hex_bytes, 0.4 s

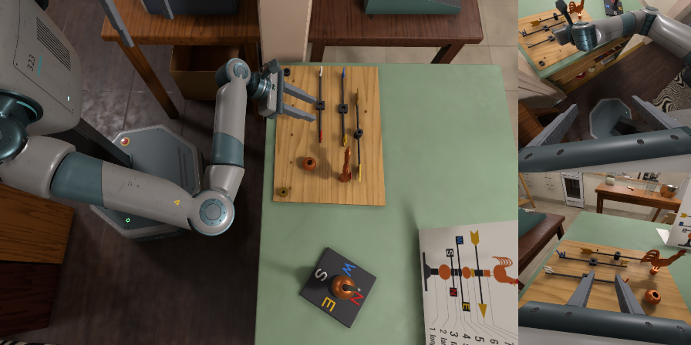R 98 869 461, 79 61 -4, -5 0 -100, 47. L -306 650 577, 13 90 -41, -52 -29 -80, 128. Base. Camera 1780, -6 95 30, 100 6 0

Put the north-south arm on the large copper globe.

7DB65C8167EB8087FFA167FD7FD7FE800800800000800800800
